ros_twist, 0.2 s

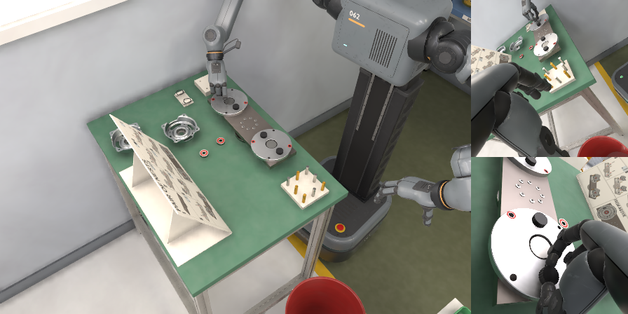R 387 -405 59, 0 0 -100, 64 77 0, 10, tips 17 28 108, 25 63 109, 6 45 64, -13 42 57. L 449 380 242, 0 0 -100, 0 100 0, 96, tips 17 13 122, 29 -106 123, 6 -107 125, -18 -107 121. Base. Camera 1109 502 1124, -41 -47 -78, -74 68 -3

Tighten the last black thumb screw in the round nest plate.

right_twist: {linear: {x: 0.001, y: 0.000, z: 0.004}, angular: {x: 0.01, y: 0.00, z: -0.02}}
right_gripper: {position: 0.000}
right_thumb: {thumb_x: -0.006, thumb_y: -0.016, thumb_z: 0.008}
right_index: {index_x: 0.000, index_y: 0.027, index_z: 0.014}
right_middle: {middle_x: 0.000, middle_y: 0.000, middle_z: 0.000}
right_ring: {ring_x: 0.000, ring_y: 0.000, ring_z: 0.000}
left_twist: {linear: {x: 0.000, y: 0.000, z: 0.000}, angular: {x: 0.00, y: 0.00, z: 0.00}}
left_gripper: {position: 0.096}
left_thumb: {thumb_x: 0.000, thumb_y: 0.000, thumb_z: 0.000}
left_index: {index_x: 0.000, index_y: 0.000, index_z: 0.000}
left_middle: {middle_x: 0.000, middle_y: 0.000, middle_z: 0.000}
left_ring: {ring_x: 0.000, ring_y: 0.000, ring_z: 0.000}
cmd_vel: {linear: {x: 0.000, y: 0.000}, angular: {z: 0.00}}
